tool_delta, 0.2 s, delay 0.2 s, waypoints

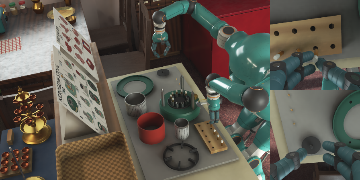R 43 1045 1730, -1 100 1, -98 0 -19, 25, tips 0 -22 146, 12 20 147, -12 20 147. L 259 1156 1249, 1 100 0, -8 0 100, 0, tips 0 9 145, 12 -10 148, -12 -6 145. Base. Camera 1245, -6 60 80, 99 11 0

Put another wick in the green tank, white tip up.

R499500499500500500501t500500500i500500500m500500500 L509520398500500518500t500495498i500506498m500500500 B500499500
